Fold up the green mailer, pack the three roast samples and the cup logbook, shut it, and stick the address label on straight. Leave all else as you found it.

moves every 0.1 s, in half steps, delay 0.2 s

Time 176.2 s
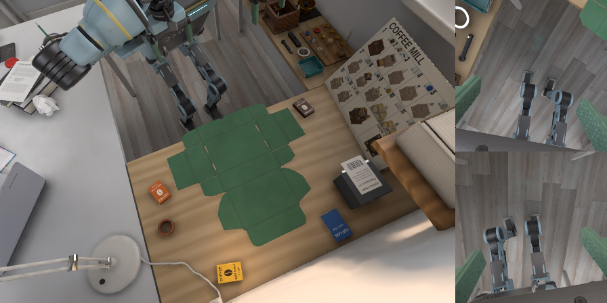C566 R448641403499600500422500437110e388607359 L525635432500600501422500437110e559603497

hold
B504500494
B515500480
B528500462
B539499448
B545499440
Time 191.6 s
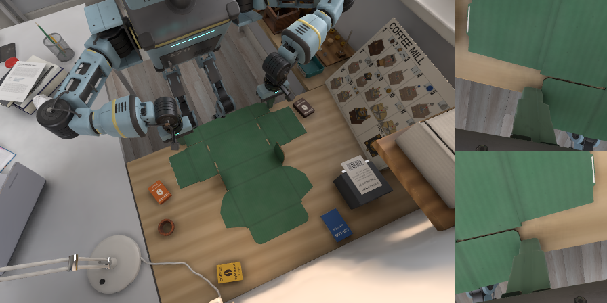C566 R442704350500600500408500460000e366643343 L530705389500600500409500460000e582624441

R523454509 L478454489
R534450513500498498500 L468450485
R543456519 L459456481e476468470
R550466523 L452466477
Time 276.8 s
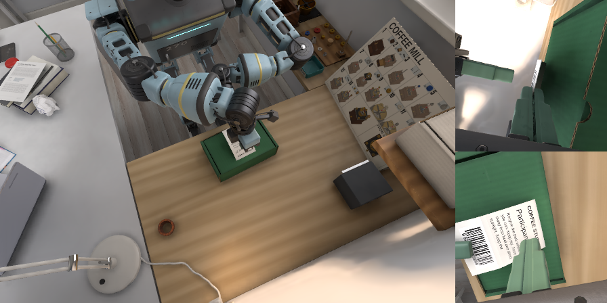C566 R501673330500600500546500411000e432626362 L493678347521513403494599512000e556671424

R500520500 L497518505
R500520500 L499518504
R500528500 L500510502
R500534500
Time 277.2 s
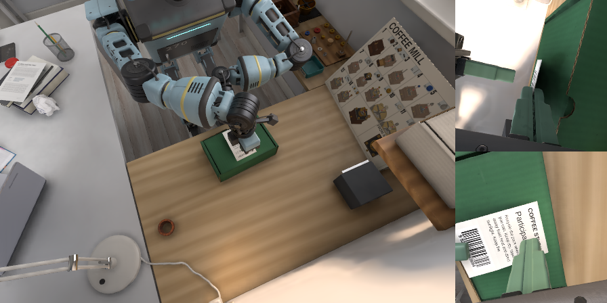C566 R501678330500600500546500411000e431627362 L493682348521513403494599512000e555673425

R500532500
R500528500
R500524500
R500520500
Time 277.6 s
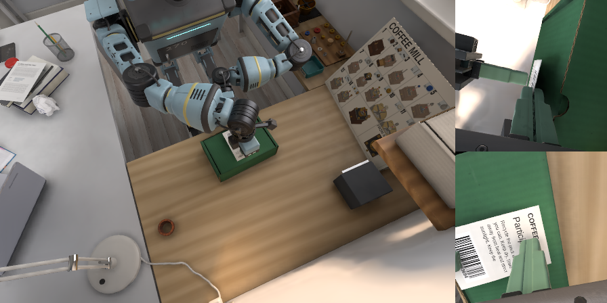C566 R501685330500600500546500411000e431631361 L493683348521513403494599512000e555674426

R500512498
L500500500500500500514
L498494500
L498488502
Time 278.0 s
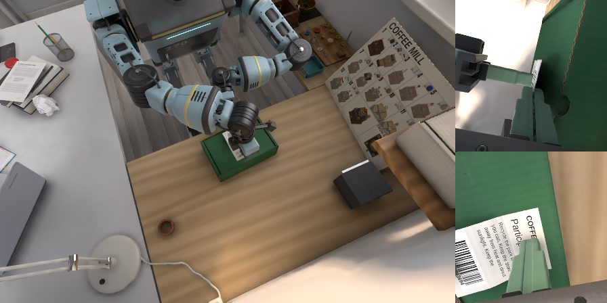C566 R501687330500600500546500411000e430632361 L493683348521513403494599512000e555674426

L493488513e497494493
L489494524e495498495
L485498530e493506496
R498510500 L483498529502500502500e491508496
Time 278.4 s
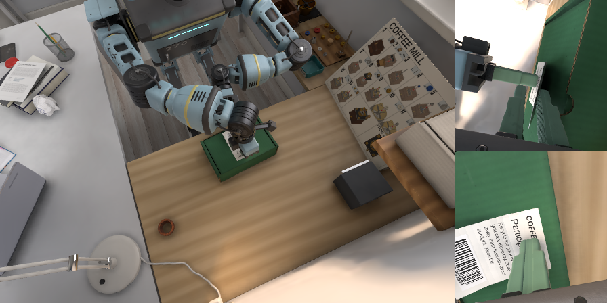C566 R501687330500600500546500411000e430632361 L492681350521513403494599512014e555673425

R494498509 L489498520507498506500e493502494
R489486520 L493494513513500507500
R482486535 L494492511517500508500
R479496540 L496492511515500507500
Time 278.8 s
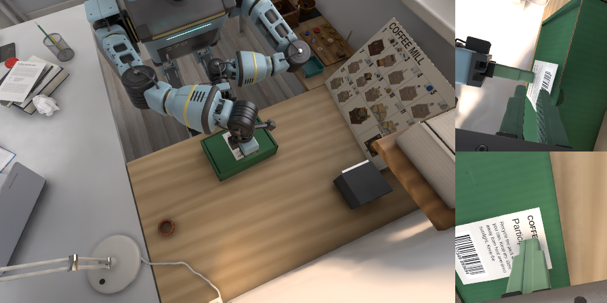C566 R501686331500600500546500411000e429632360 L489680355521517404491598516014e554674424

R483514529e474496486 L495494505509500506500
R493524513
R499518504
R499510504
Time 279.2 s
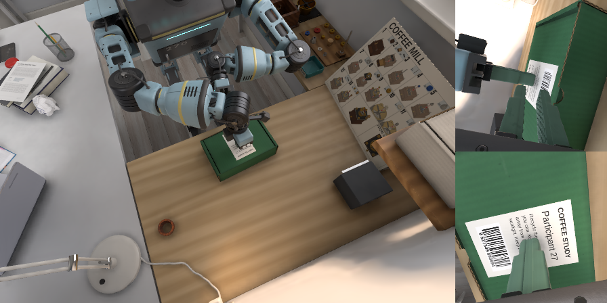C566 R497687338500600500546500411000e422630356 L488679357520527406487596524014e553673423

R493496513
R489484524
R483484533
R479498540
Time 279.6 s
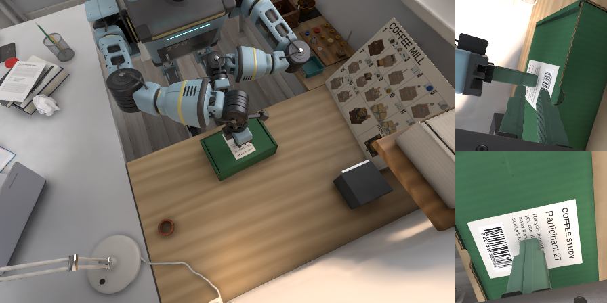C566 R496686340500600500546500411000e421630356 L488679357520527406487596524014e553673423

R483516529
R493526513
R499520504 L502502500
Re504500501
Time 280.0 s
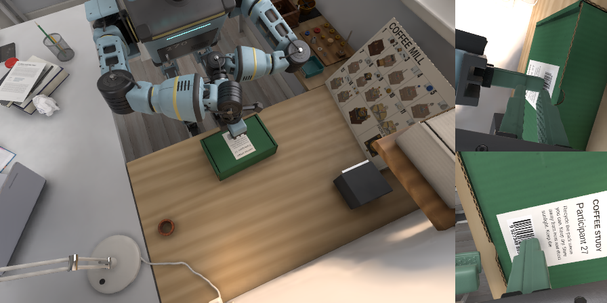C566 R493687346501600500546500411000e416629354 L488679357520526406487596524014e553673423

hold
hold
hold
hold
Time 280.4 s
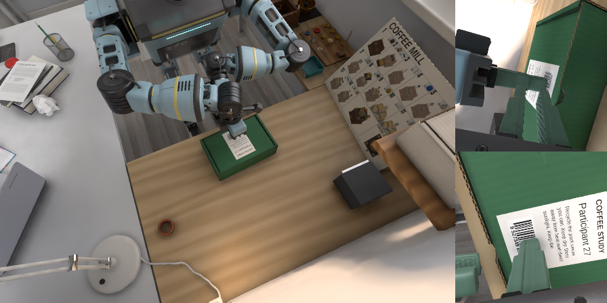C566 R493687347500600500545499411000e416629354 L488679357520526406487596524014e553673423

R501482496
R497452487502502500540 L500496500504500501536
R478430471500506500540 L500478500517500508500
R456426456500510500540e464460496 L498460502531500517500e498488489
R440426446500514500540e452460494 L495452503540500521500e491466476
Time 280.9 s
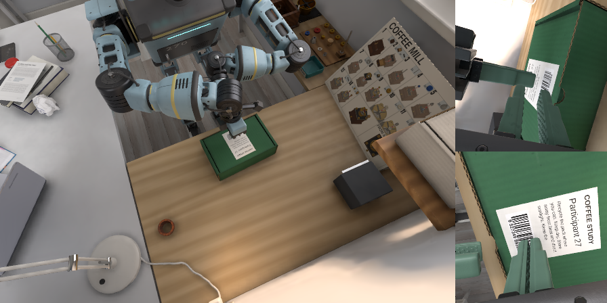C566 R492681345500600500544500410009e416627354 L489678357520529406486595527024e553673423

R435428443500516500540e448468495 L497454505539500521500
R431428440500516500500e449470497 L497470503524500513500
R437432443500514500500e459468501 L498490502
R461458465500508500500e475484501
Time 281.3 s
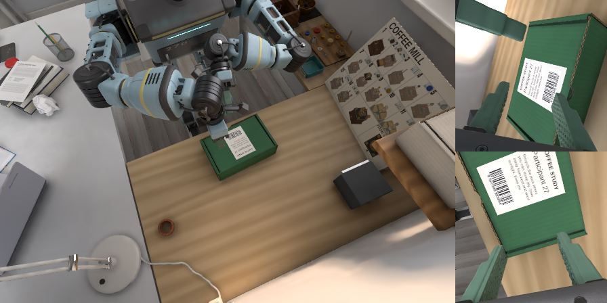C566 R479665333500600500535500406066e406620353 L488668358514555418473582550050e551666419

Re494494501
hold
R502500500
hold
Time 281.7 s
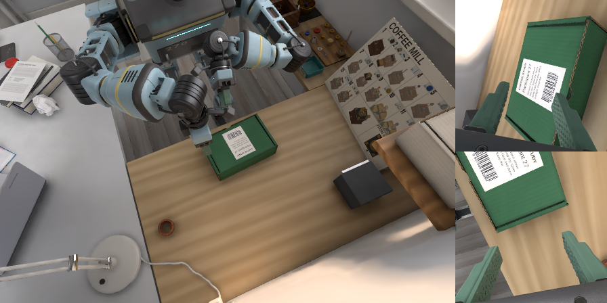C566 R472658327500600500530500405070e400615353 L488668358513557419473581552050e551666418

hold
hold
hold
hold
